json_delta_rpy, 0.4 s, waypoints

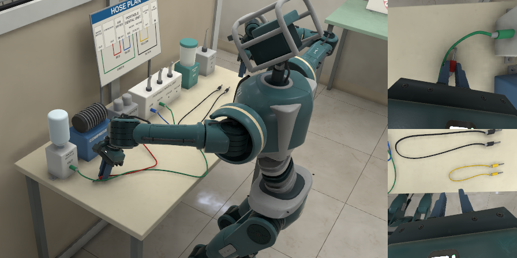R 322 -403 1026, 6 1 -100, 20 -98 0, 31. L 508 282 815, 9 33 -94, 95 -30 -1, 14. Base. Camera -397 1269 1977, 40 -72 -57, -84 -53 8

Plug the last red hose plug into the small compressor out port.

{"right": {"position": {"x": 0.0, "y": 0.1, "z": 0.0}}, "left": {"position": {"x": 0.4, "y": -8.0, "z": 3.0}, "rotation": {"roll": 0.0, "pitch": 0.0, "yaw": -0.5}, "grip": 0.00}, "base": {"forward": 0.2, "left": 0.0, "turn_left": 0.0}}
